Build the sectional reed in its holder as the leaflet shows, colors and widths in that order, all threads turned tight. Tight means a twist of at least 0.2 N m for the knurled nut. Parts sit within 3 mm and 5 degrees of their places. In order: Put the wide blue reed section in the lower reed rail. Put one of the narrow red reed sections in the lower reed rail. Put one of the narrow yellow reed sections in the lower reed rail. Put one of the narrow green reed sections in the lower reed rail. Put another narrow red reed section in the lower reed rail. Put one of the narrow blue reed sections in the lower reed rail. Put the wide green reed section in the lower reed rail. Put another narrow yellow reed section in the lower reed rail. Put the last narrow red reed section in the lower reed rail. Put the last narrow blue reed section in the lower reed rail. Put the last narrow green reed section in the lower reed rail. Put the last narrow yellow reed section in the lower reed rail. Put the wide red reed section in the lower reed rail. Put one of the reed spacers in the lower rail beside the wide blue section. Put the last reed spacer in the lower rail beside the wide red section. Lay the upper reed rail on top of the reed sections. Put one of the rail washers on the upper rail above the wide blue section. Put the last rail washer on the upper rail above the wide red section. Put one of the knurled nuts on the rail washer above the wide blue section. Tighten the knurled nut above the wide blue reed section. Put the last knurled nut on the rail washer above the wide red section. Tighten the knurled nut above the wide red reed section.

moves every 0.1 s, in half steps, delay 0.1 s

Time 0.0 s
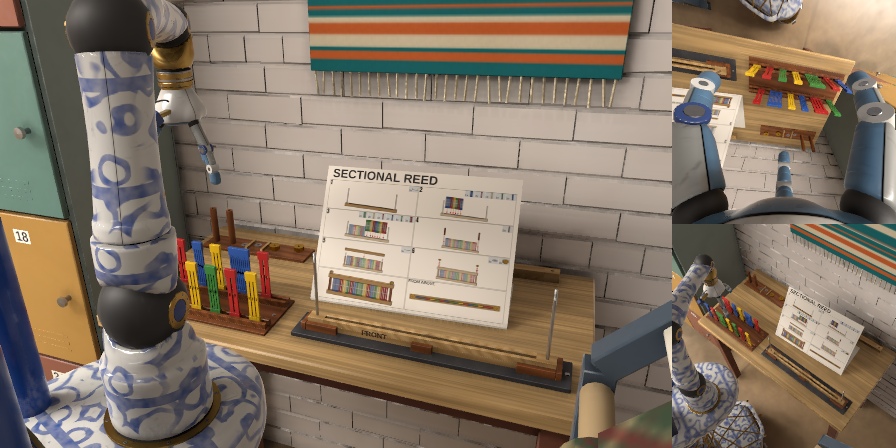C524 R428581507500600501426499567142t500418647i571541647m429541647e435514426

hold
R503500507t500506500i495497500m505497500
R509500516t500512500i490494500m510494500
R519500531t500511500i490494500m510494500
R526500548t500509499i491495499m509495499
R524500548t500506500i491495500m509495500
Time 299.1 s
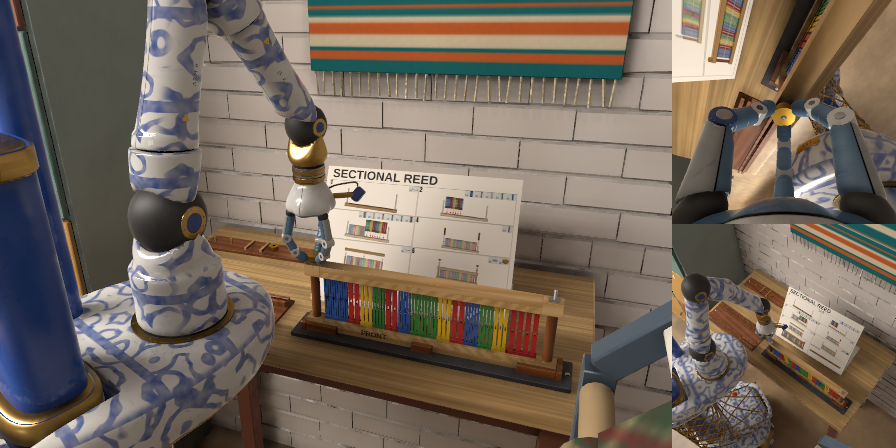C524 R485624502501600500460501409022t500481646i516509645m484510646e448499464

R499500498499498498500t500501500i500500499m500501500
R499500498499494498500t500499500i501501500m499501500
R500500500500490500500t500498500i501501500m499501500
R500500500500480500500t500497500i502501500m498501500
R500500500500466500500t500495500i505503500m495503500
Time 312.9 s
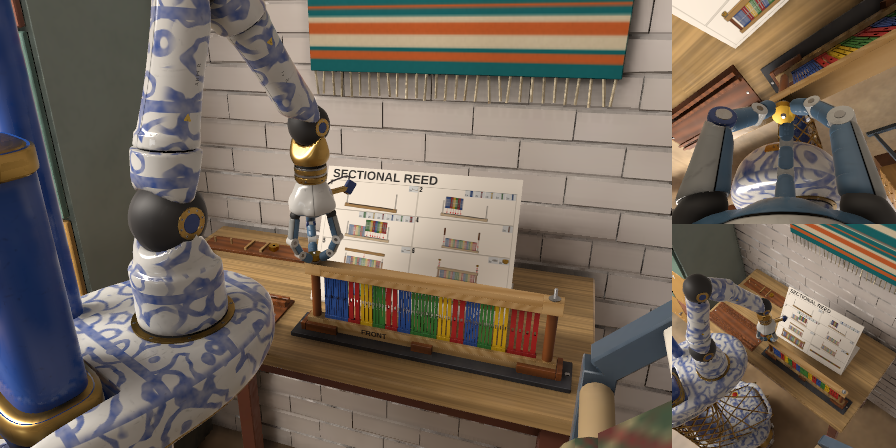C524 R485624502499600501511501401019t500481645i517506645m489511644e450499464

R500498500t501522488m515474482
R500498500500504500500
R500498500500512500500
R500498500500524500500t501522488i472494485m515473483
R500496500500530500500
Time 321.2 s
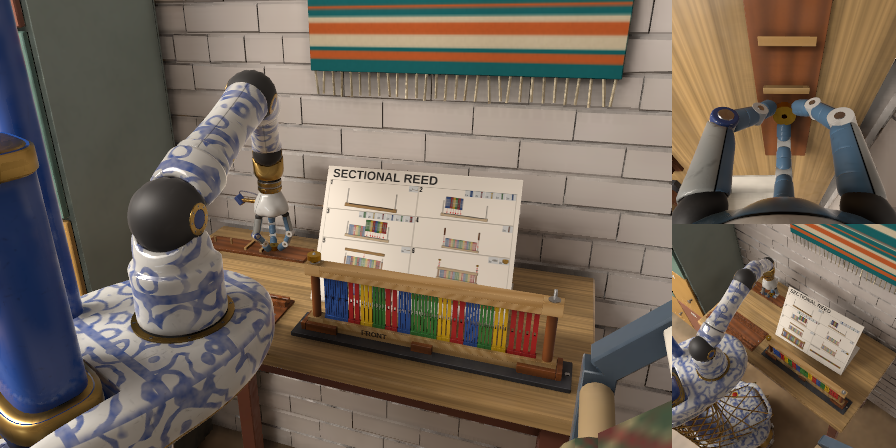C524 R454660592499600501578500562021t500482646i516509646m484509646e459552524

R507452477500494500500
R513440457498488501500
R520434438498486501500t500509496i488494494m512494494e528426450
R525434425498482501500t500510495i487493493m513493493
R527434420498480501500t500512495i485492492m515493492
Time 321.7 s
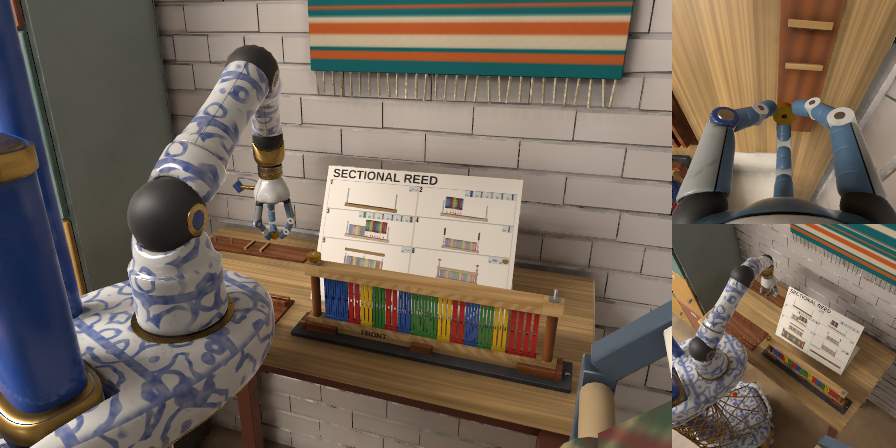C524 R456647583499600501574500568021t500482646i516509646m484509646e462538516

R525434419498480501500m516492492
R525434419497480499500
R527434420497480499500i484491492
R530436421498480501500
R533438419498480501500
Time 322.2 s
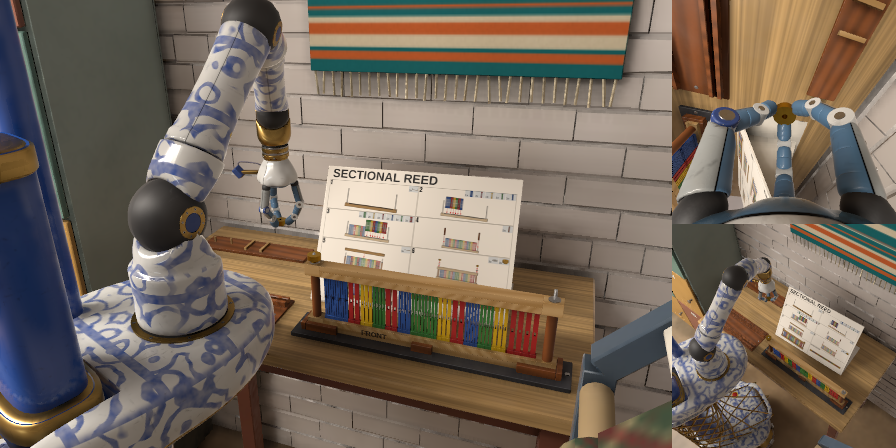C524 R464629561500600501559499581020t500482646i516510646m485509646e465517495

R540442418496478502500
R545448420496476502500i484491491m515495492
R552452421498476501500
R557456422497476499500i484490491m515497493
R564462423497474499500
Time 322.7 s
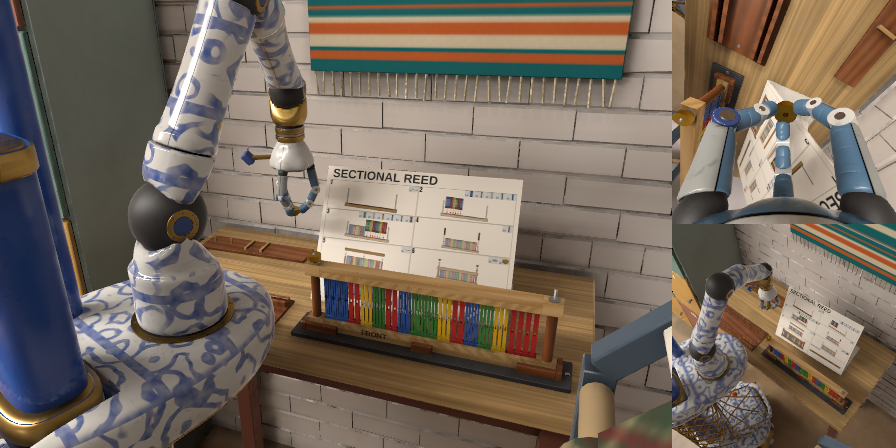C524 R475614539500600501541499591019t500483646i517511647m485507645e463504473

R570468427498474501500
R577476428496474502500
R580482431498472501500
R583486436497472499500m514497493
R585490440497474499500
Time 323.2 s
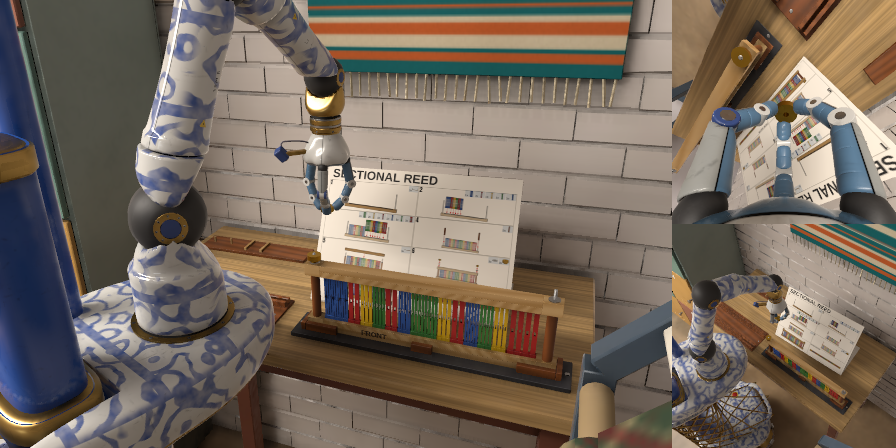C524 R495606519500600500517500599019t500483646i518510647m486508645e459500460

R588496442499474498500e533508476
R591500443499474498500i482490490m514498493e540512477
R589500444500474500500
R589500444499472498500
R589500444499472498500
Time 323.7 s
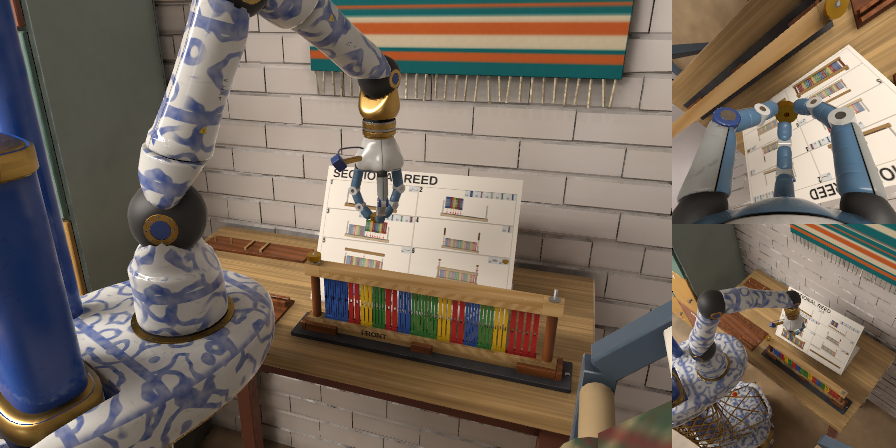C524 R519605503500600500491500600020t500484646i518510647m487509645e468502454

R589500444499474498500
R590500446499474498500
R590500446499474498500
R589500444499474498500
R589500444499474498500t501509496m513498495
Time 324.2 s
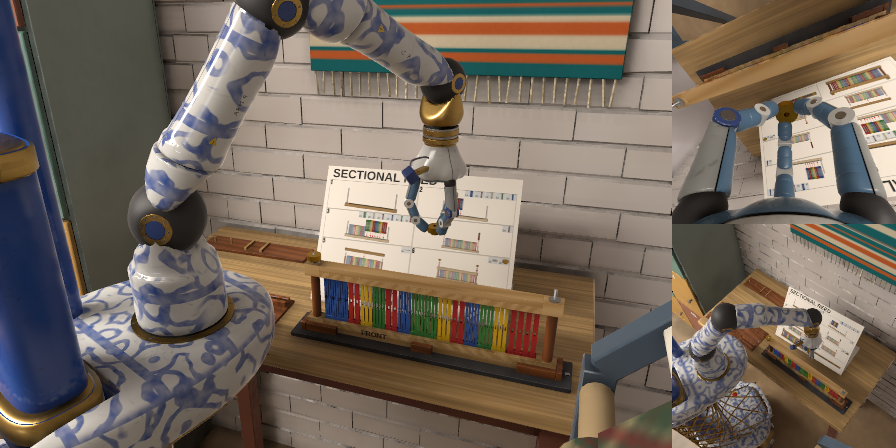C524 R544605488500600499465501594020t500484646i518510647m487509645e481509448

R590500446499474498500
R590500446501474497500
R590500446501472497500e554552473
R588500447499474498500
R584500449499476498500t501508496i481490489
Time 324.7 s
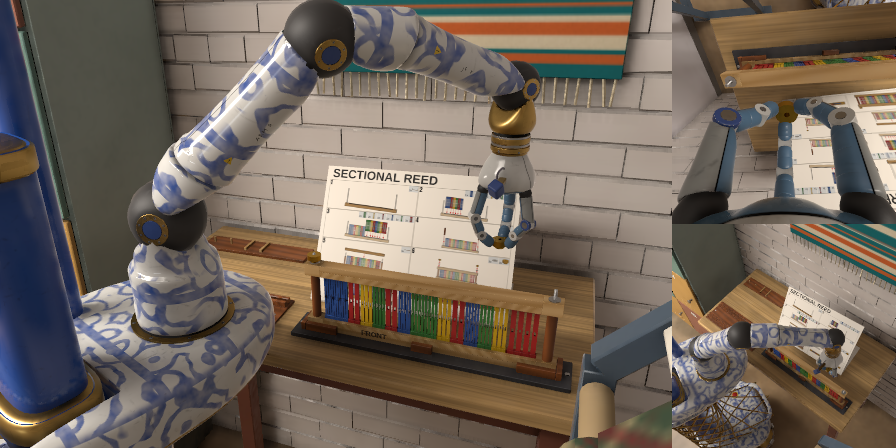C524 R569604472501600500442501582020t500484646i518511647m486510646e496521441

R574500455499478498500
R556500468501484497500
R536502482499490498500
R515500493499494498500t501507496
Rt501505497i483492491m511498495
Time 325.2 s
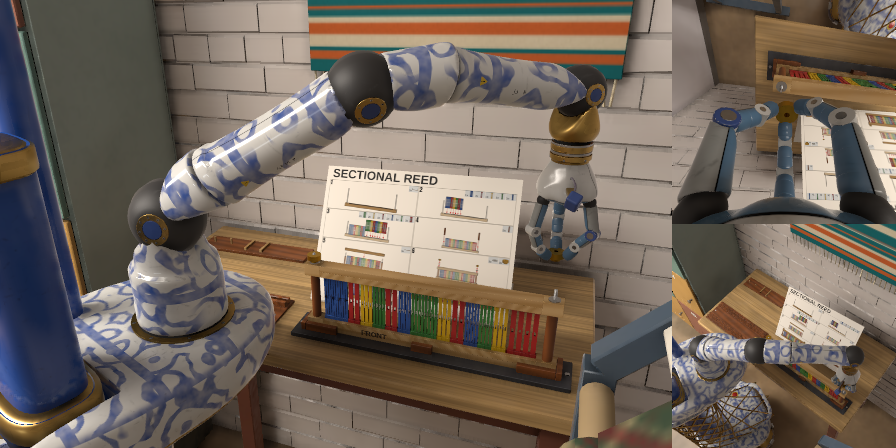C524 R586605461501600500429501570020t500484645i518511647m486510646e507536440

R500498500t501504498i485493492m508499496
R500498500499502498500t501504499
Rt501504499i484492492
Rt501504498i483491491m509499497
R500502500
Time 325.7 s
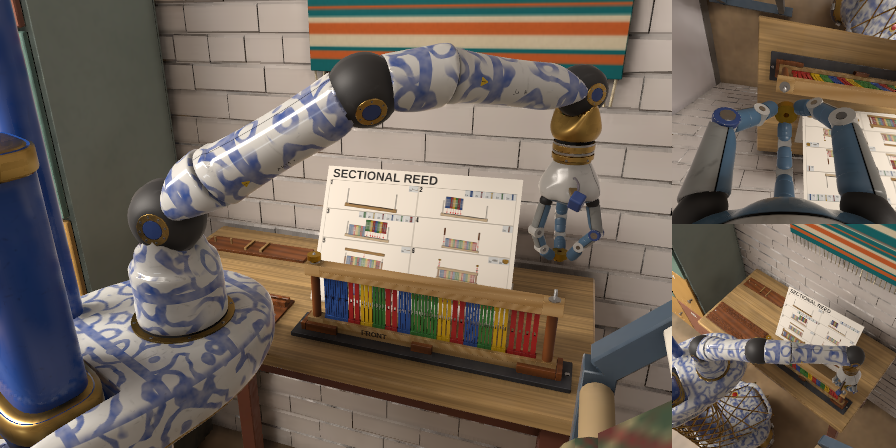C524 R587604461502600499429502570020t500483646i517511646m485509645e507536440

R501508502
R501516502
R500528500
R500534500
R498530501
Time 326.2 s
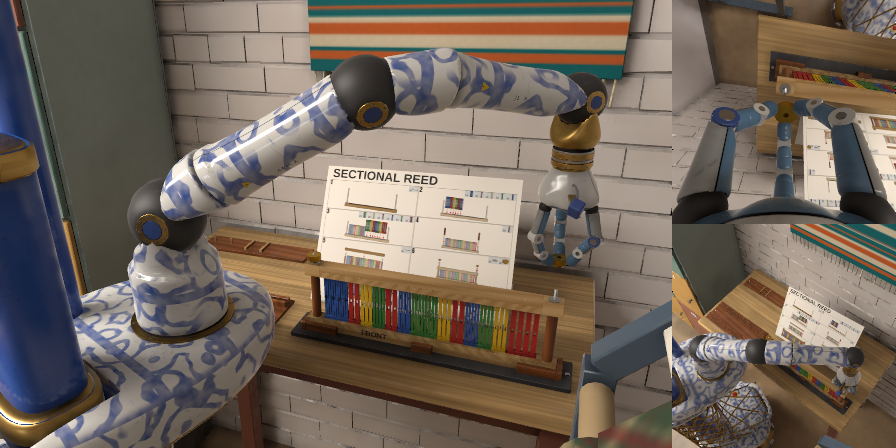C524 R587608461502600499429502570020t500483645i517511646m485509646e508537440

R498520501
R500510500
R500502500
hold
hold
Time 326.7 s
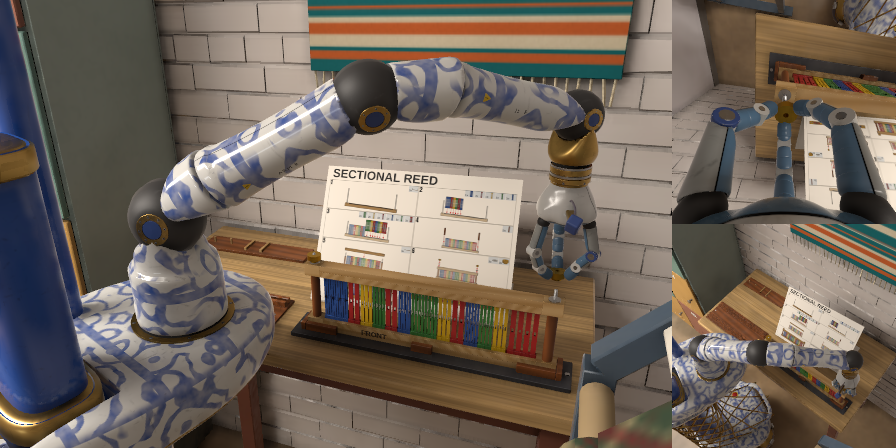C524 R587613461502600499429502570020t500483645i517511646m485509646e508538439

hold
R502508499
R504516500
R504518500501498502500
R502516499
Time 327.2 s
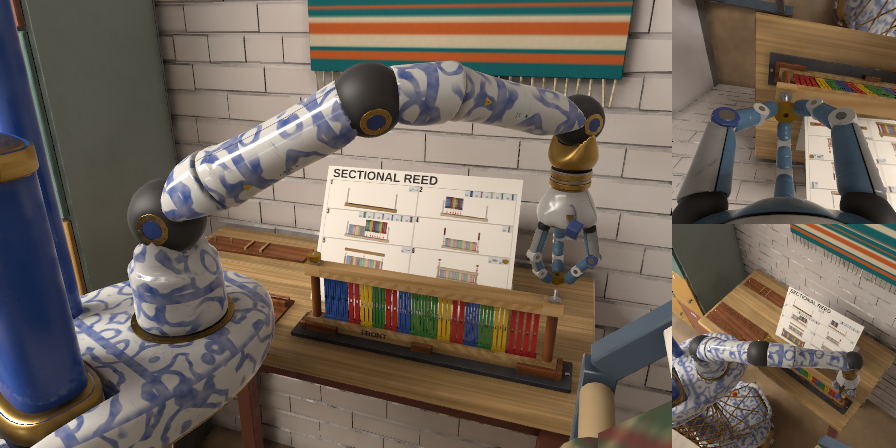C524 R587616461502600499428502570020t500483645i517511646m485509646e509539439

R500508500500500500500
hold
hold
hold
R500504500
R498508501500502500500
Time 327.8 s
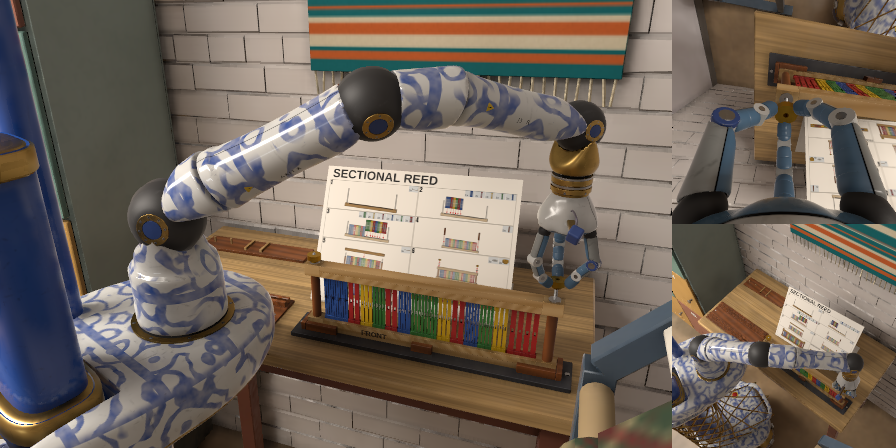C524 R588617461501600499428501570020t500483645i517511646m485509646e510540439

R497508499
R499506498
hold
hold
R500500500
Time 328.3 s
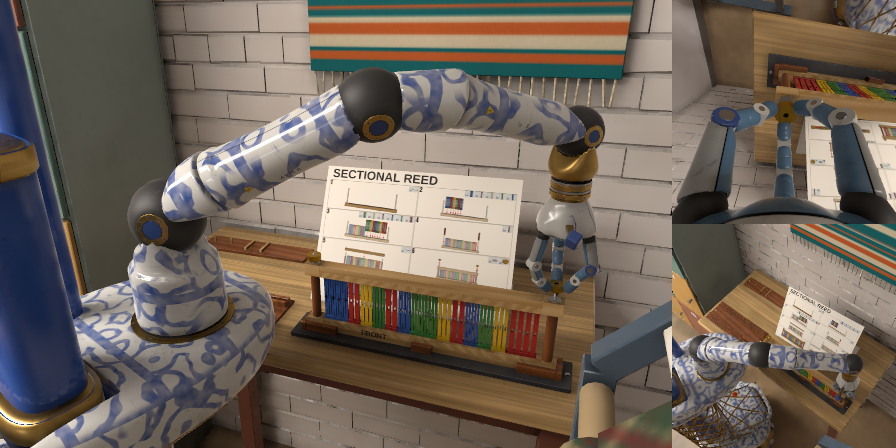C524 R587619461501600499429501570020t500483645i517511646m485509646e510541439

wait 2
R500504500
R500510500
R500514500
R498514501
hold
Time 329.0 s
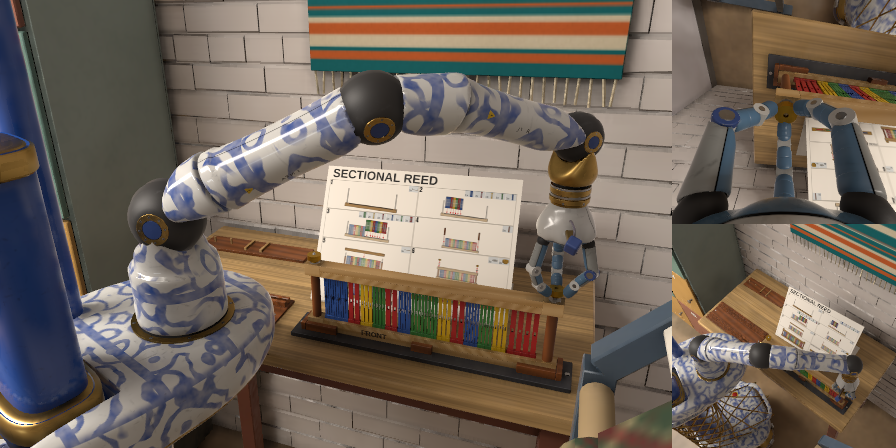C524 R588622461501600499429501570020t500483645i517511646m485509646e510541439

Rt501505498i484491491m511500496
Rt501507498i482490490m513499495
R500502500t501508497m514498494
Rt501509496m515498493
R500502500498508501500t501509496
R500502500498518501500t501508496
R499502498500534500500
R499502498502552499500
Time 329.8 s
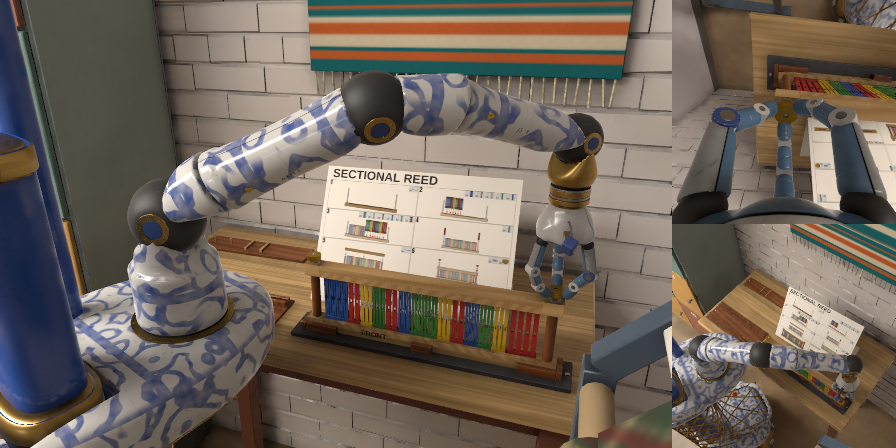C524 R588622461501600499433502575020t500483646i517510646m486509645e511542440

R498502496500578500500
R498500496500600500500t501508497m514498495
R497500497500608500500
R497500497499610498500e496492511
R497500497499612498500
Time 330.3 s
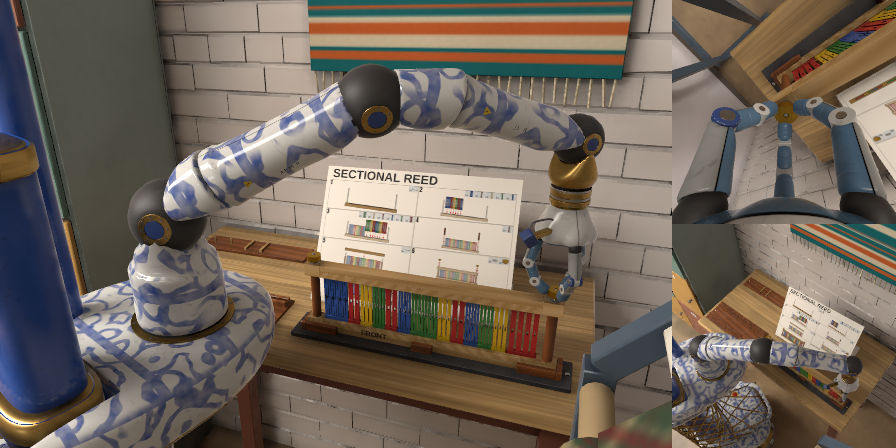C524 R587622460501600499505501600020t500483646i517510646m486509646e510540443

R495502498500610500500
R496502500500610500500t501508497m514498494
R496502500500612500500t501507497
R495502502499610498500t501507497
R495502502499610498500t501507496
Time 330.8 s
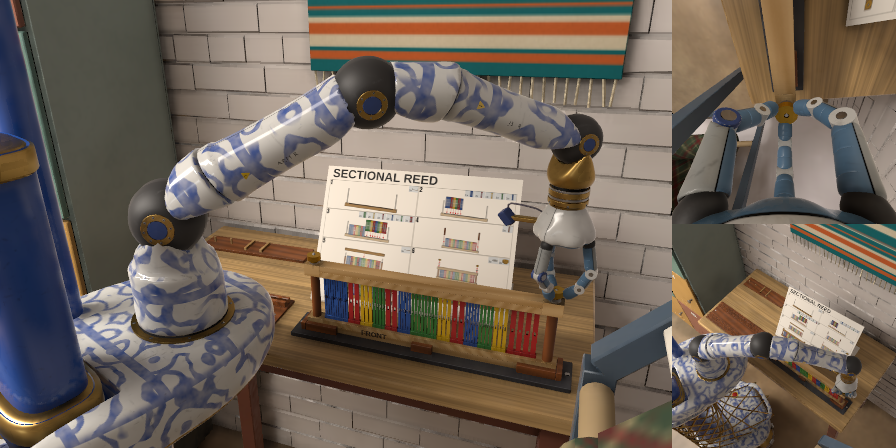C524 R587622460501600499590500544020t500484646i517511646m486510646e509538447

R495502502502610499500t501507496
R495502502502610499500t501506497
R497502503500610500500t501506497i480490489m514496493
R498502505500610500500t501506497
R498502505500610500500t501506497
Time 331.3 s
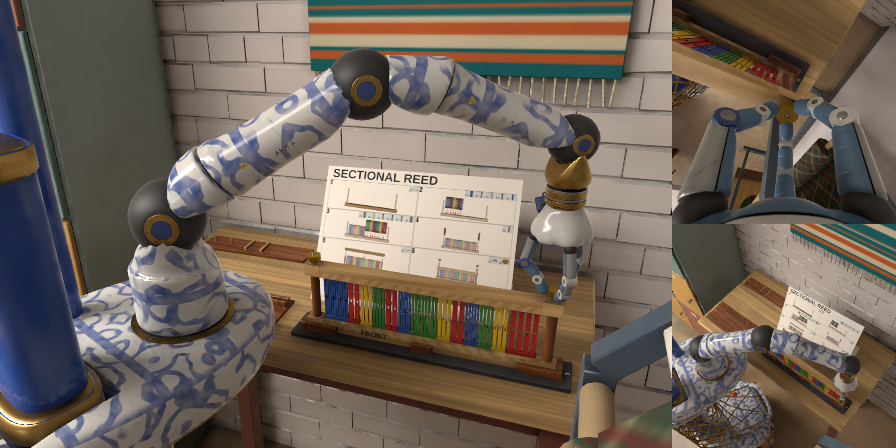C524 R586622460501600499582499443020t500485645i518511646m487511646e508537454

R497502503499612498500t501506497
R497502503499610498500t501506497
R500502504500610500500t501506497i479491489m513497494e500506515
R500502504500610500500t501506497
R500502504500610500500t501506497
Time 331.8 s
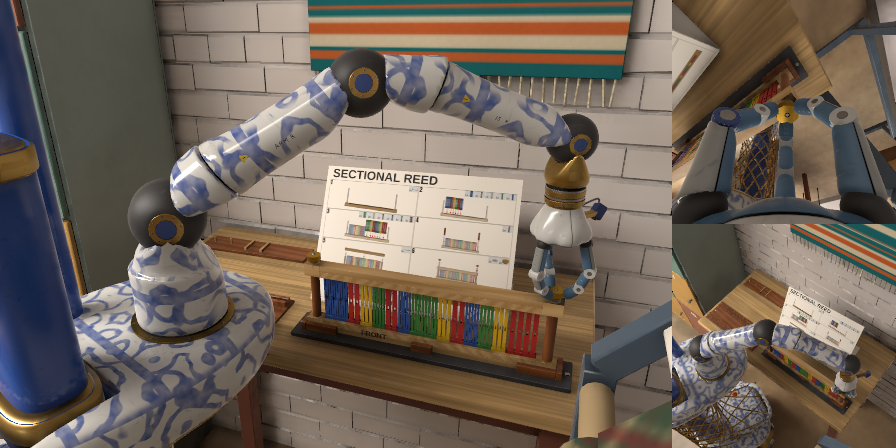C524 R586622461501600499491499400020t500484645i519511646m487511645e507537460

R501502502500610500500t501506498
R501502502500606500500t501507498i478492489m512497495
R501502502499592498500t501507498
R501502502499568498500t501507497
R498502501500538500500t501507497
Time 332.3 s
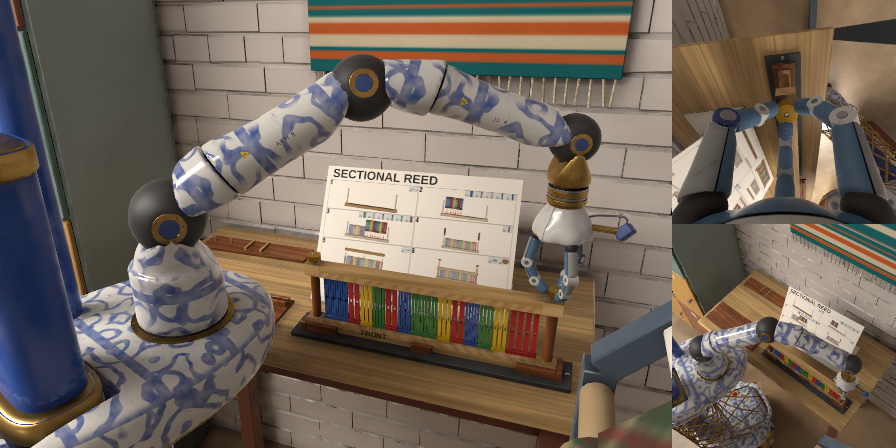C524 R587622462501600499411501454020t500484646i519510646m487510645e508540465

R498502501t501507497
Rt501507497
Rt501507497
Rt501505497i483494492m509498496
Rt500502499i494498498m503499499
R498502501500496500500t500499500i501500500m500501500
R498502501500492500500t500499500i501501500m499501500
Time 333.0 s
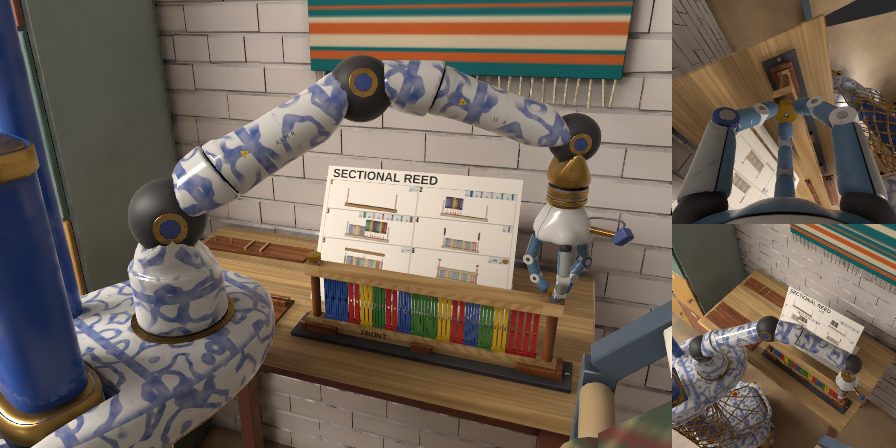C524 R587622462501600499405501469021t500483646i519510646m487509645e508540466

R498502501501488502500t500498500i501501500m498502500
R499502498501478502500t500498500i501502500m498502500
R499500498500466500500t500493500i504503500m494503500
R500498500500448500500t500491500i505504500m492503500
R500498500500428500500t500493500i503502500m493502501
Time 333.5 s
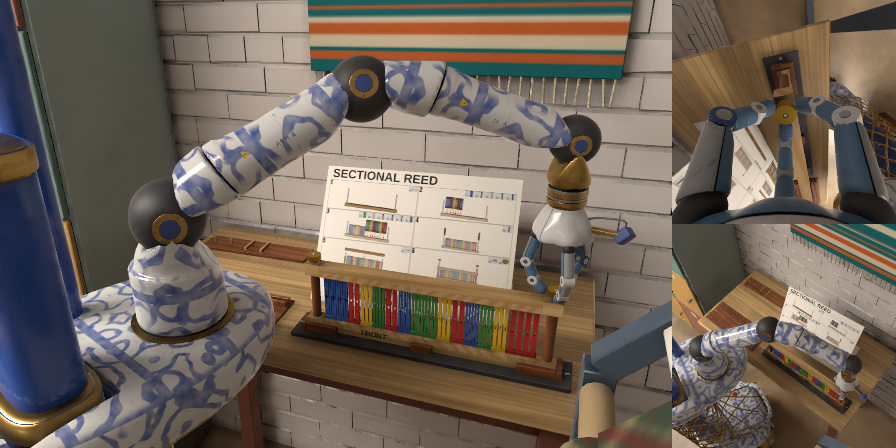C524 R587623462501600499411501453028t500479646i522512646m484512646e508540465

R500500500500410500500m495501501
R500500500501400502500
R500500500499396503500
R499500498500394500500
R499498498501394502500
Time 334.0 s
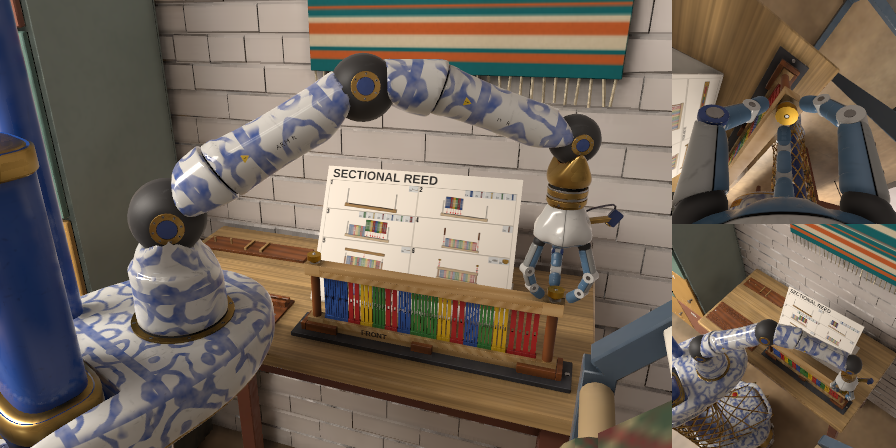C524 R587622462501600499477499403040t500472646i525514646m477513646e508539461

R499498498501394502500
R500500500501394502500
R500500500501394502500
R500500500500394500500
R500500500500394500500e501498473
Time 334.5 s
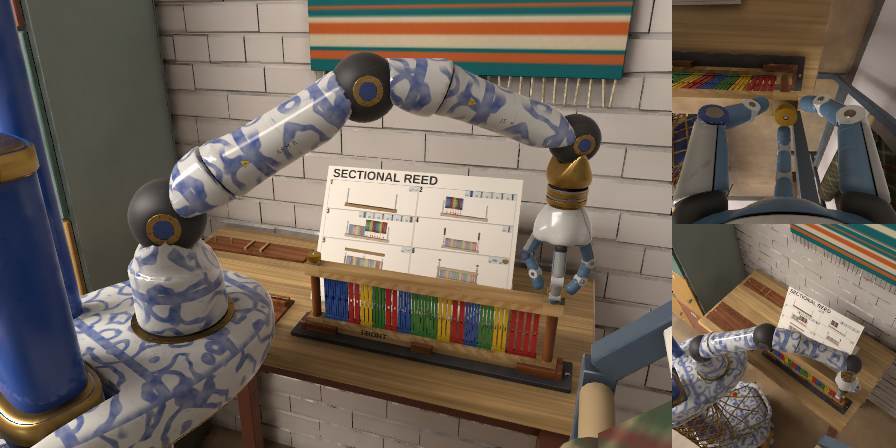C524 R587622461501600499571499430040t500472646i525514646m477513646e508538456

R499498498501394502500
R499500498501396502500
R500500500501396502500
R500500500499394503500
R499500498500394500500
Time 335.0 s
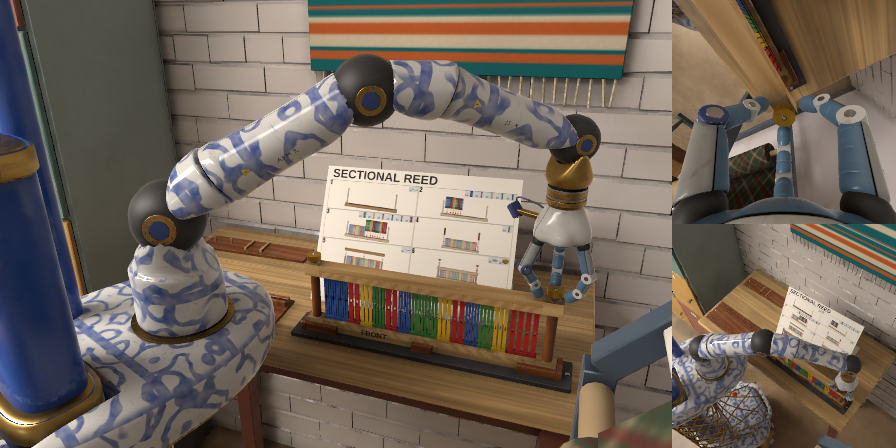C524 R587622461501600499597499524040t500472646i525514646m477513646e509538449

R499498498500394500500
R500498500501394502500
R500500500499394503500
R500500500500394500500
R500500500500394500500
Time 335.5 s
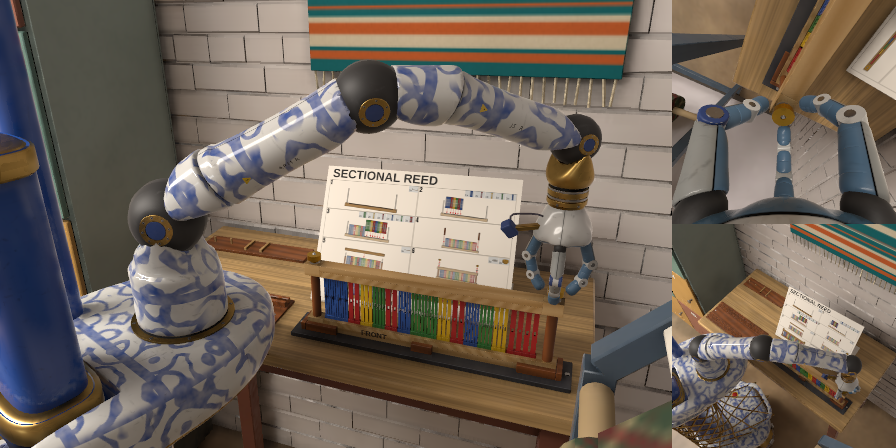C524 R587622461501600499530501595040t500472646i525514646m477513646e509539444

R499500498501394502500
R500500500499398503500
R500500500500414500500
R498500501500432500500
R500500500500462500500
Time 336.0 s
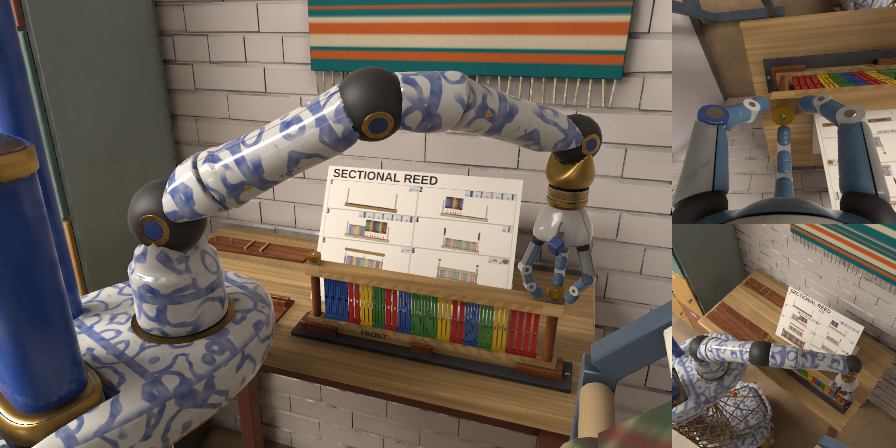C524 R587622461501600499440501580040t500472646i525514646m477513646e510541440

R500500500500488500500
hold
hold
R500498500t500501500i498499500m502499500
R502498499t500507500i493496500m507496500
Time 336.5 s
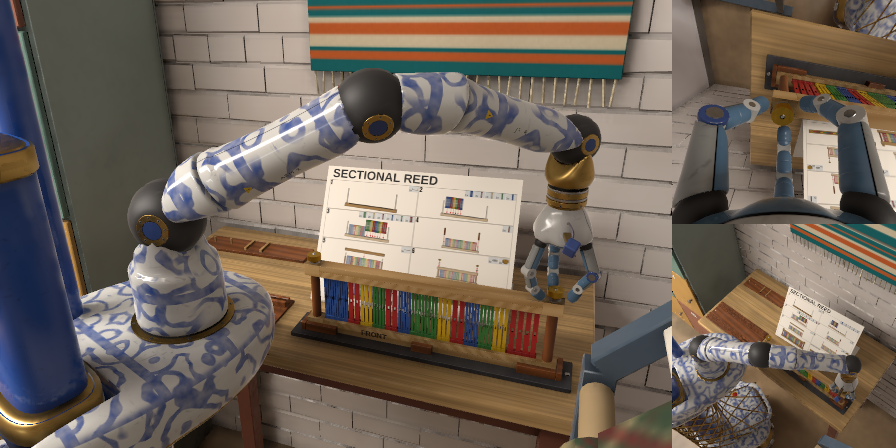C524 R586622461501600499427501568040t500472646i525514646m477513646e510541439

Rt500511500i490494500m509495500
Rm504498500
Rt500504500i496498500m504498500
Ri498499499m503498499
Rt500504498i494497497m508495496
R500500500500502500500t500507497i491495495m511493495
R500500500500506500500m510494495
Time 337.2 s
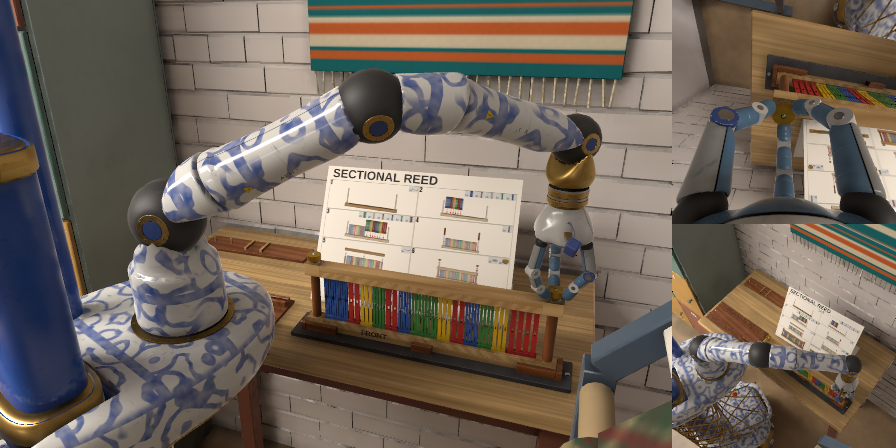C524 R587622461501600499427501568023t500481647i517510647m483510647e510541439

R500498500500512500500
R500498500500526500500e498500496
R500498500500544500500
R499498498499572498500
R500498500499598498500
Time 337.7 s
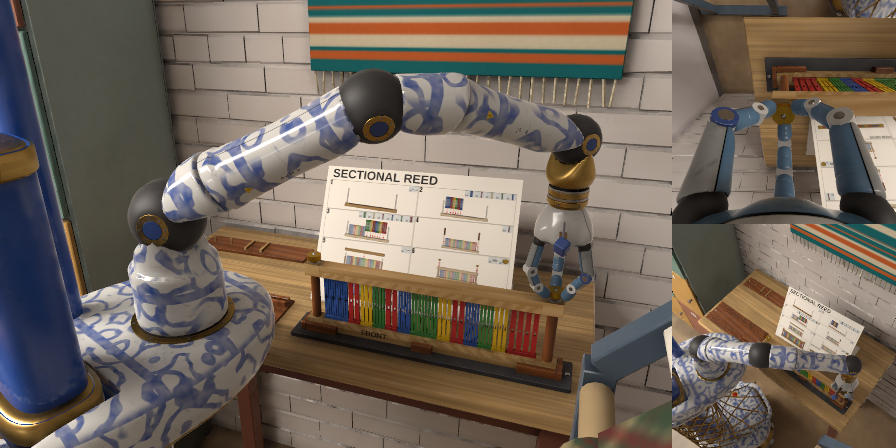C524 R587622461501600499443501582021t500481646i516509646m484510646e510541439

R498498501502608499500t500508496i489495495m510492494
R500500500502610499500t500509495i488495494m512491493
R499500498500610500500i487494494m512490493
R500498500499610498500t500509496
R500498500499610498500i487495494
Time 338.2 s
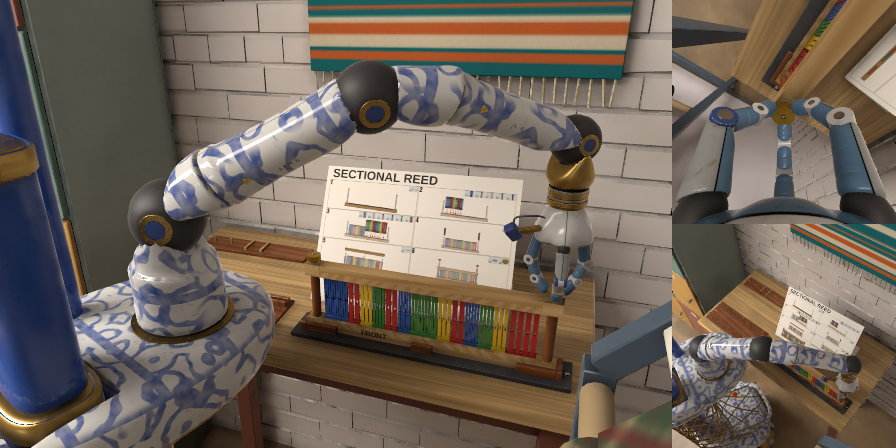C524 R587622461501600499539500592021t500482646i516509646m484510646e509539444

R497498499500612500500
R500498500500610500500
R498500501499608498500
R498500501499610498500
R497500499501610497500e499496512
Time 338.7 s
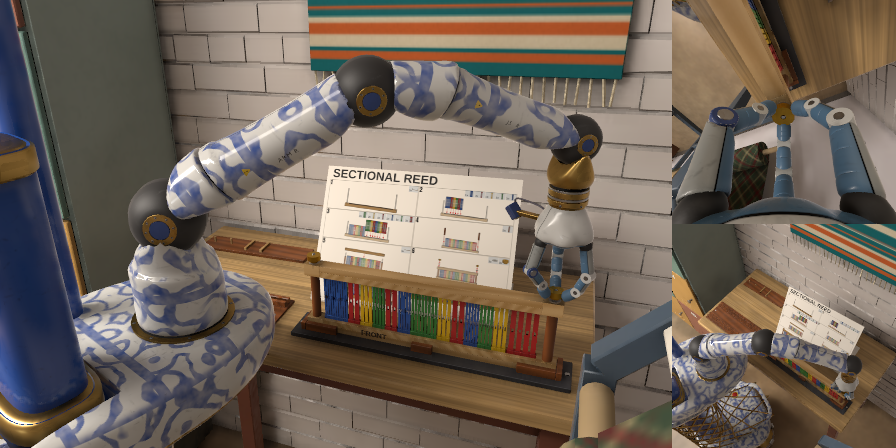C524 R587622461501600499599499512021t500482646i515509646m484509646e509538451

R498500501501610497500
R497500499500610500500
R498500501500610500500
R498500501499610498500
R498500501499612498500
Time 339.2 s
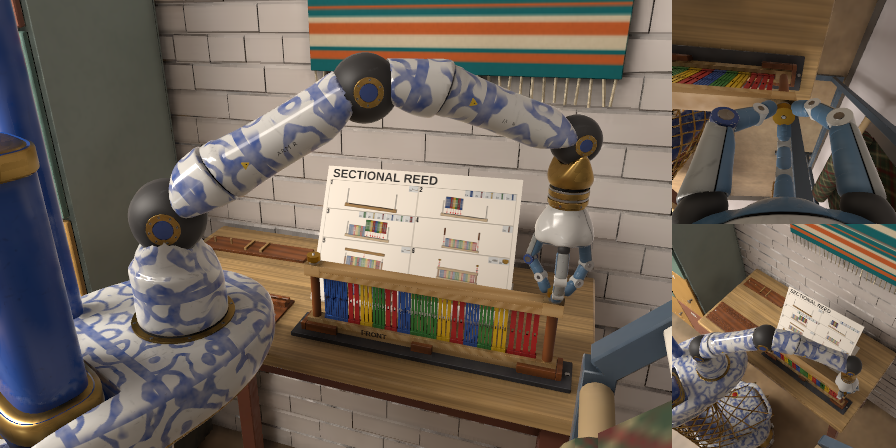C524 R587622461501600499559499419021t500482646i516509646m484510646e508538455

R496500502502612499500
R496500502502610499500
R497500499500608500500
R496500502500610500500
R496500502499606498500
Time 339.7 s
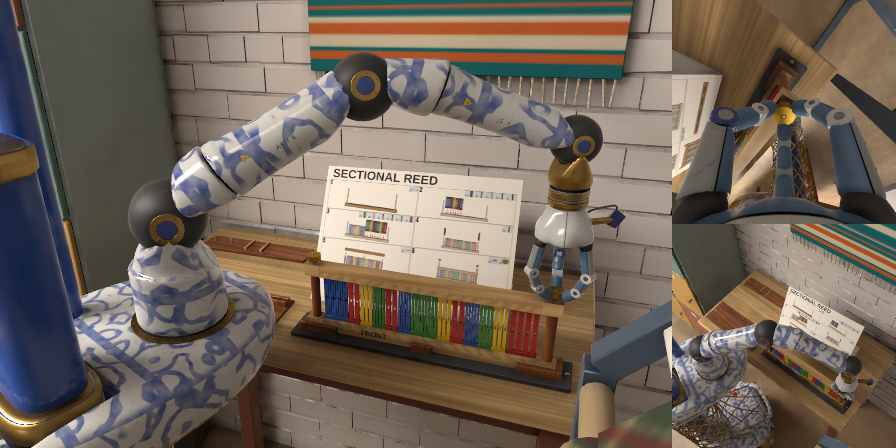C524 R587622461501600500458500409021t500482646i516509646m484509646e508539461

R498500501497590499500
R498500501498568501500
R498500501500538500500
hold
R497500499500502500500
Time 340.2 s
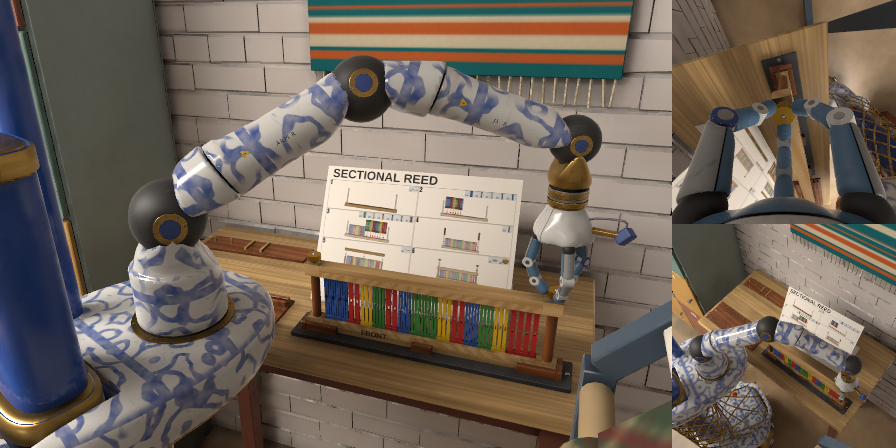C524 R587622461501600499408501461021t500481646i516509646m484509646e508540465

hold
Rt500507497i491496496m509493495
R498500501500498500500t500503499i497499499m503498499
R498500501500496500500t500499500i501500500m500501500
R498500501500494500500t500499500i501501500m499501500
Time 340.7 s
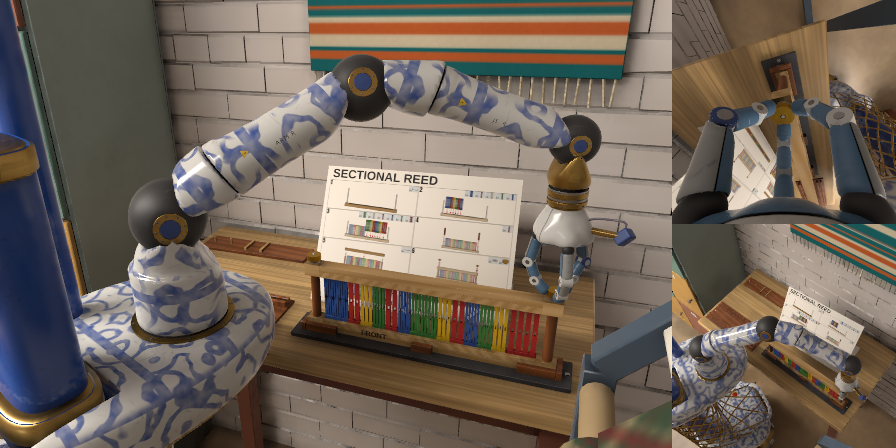C524 R587622461502600499408501461021t500481646i516509646m484509646e508540465

R498500501501490502500t500498500i501501500m498501500
R500500500501478502500t500498500i502502500m498501500
R500500500500466500500t500495500i505504500m494503500
R500500500500448500500t500493500i506504500m494504500
R500498500500428500500t500495500
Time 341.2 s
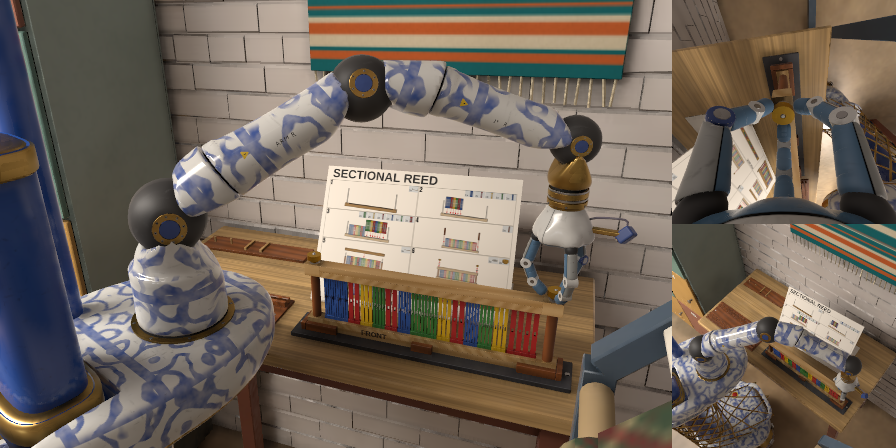C524 R587623461501600499416501446029t500477646i520511646m481511646e508540465

R500500500500408500500t500498500m497502500
R499500498498392501500
R499500498499386503500e503496472
R500498500501386502500
R500498500501386502500
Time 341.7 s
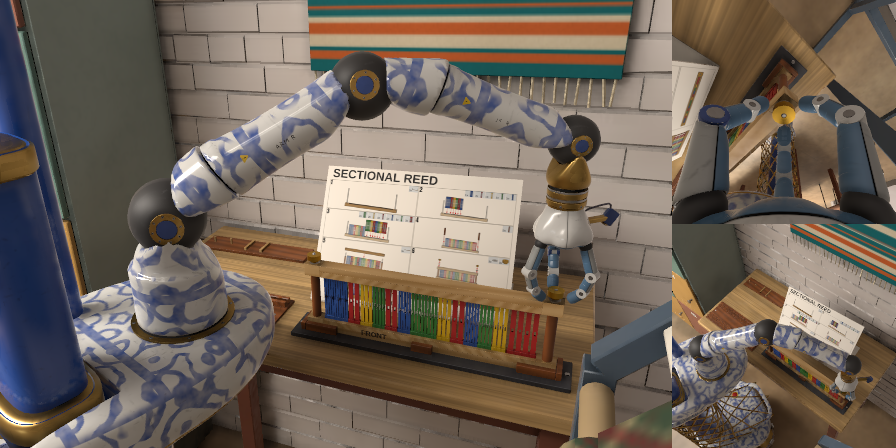C524 R587623461501600499490499401040t500472646i524514646m476514646e508538460

R500498500501384502500
R500500500501384502500
R500500500500386500500
R500500500500386500500
R500500500501386502500
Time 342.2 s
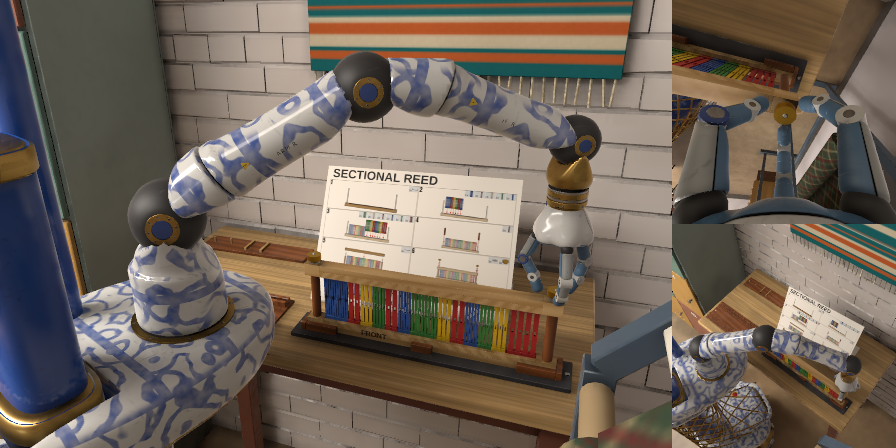C524 R587622461501600499584498446040t500472646i524514646m476514646e508537454

R500500500499386503500
R500500500499384503500
R500500500501384502500
R500498500501386502500
R500498500500386500500
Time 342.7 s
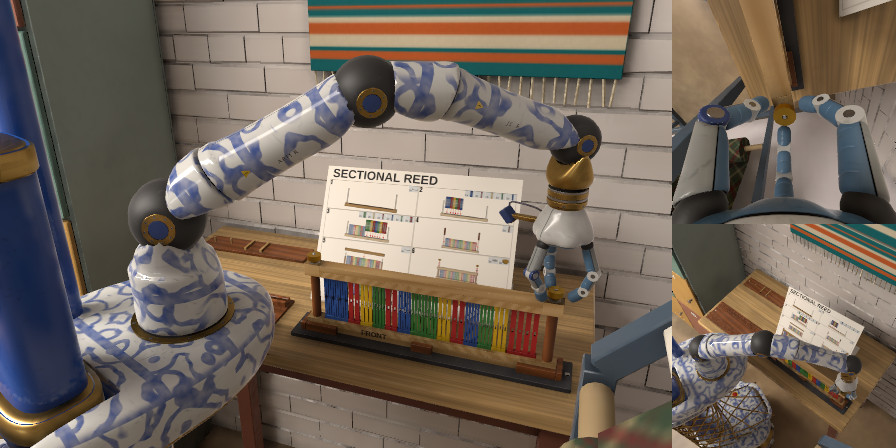C524 R587623461501600499586500552040t500472646i524514646m476514646e509538448

R500500500500384500500
R500500500499386503500e502510475
R500500500499386503500
R500500500500386500500
R500498500500390500500
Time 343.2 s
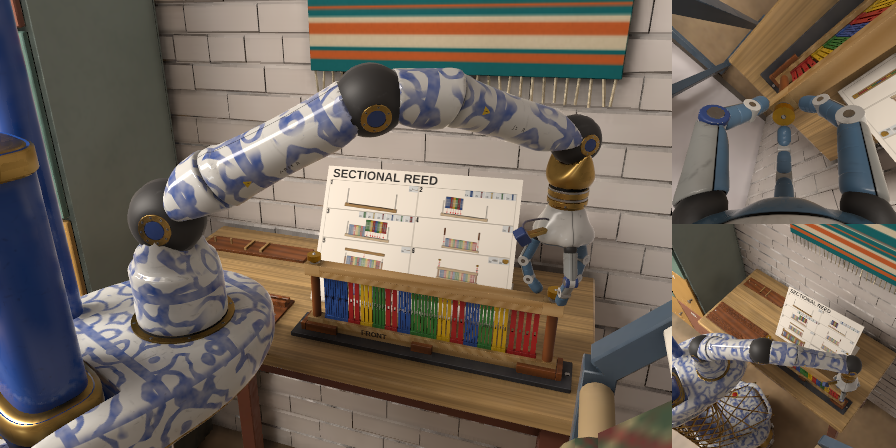C524 R587623461501600499493501600040t500472646i524514646m476514646e510540442

R499498498500408500500
R500500500500430500500
R500500500500462500500
hold
hold
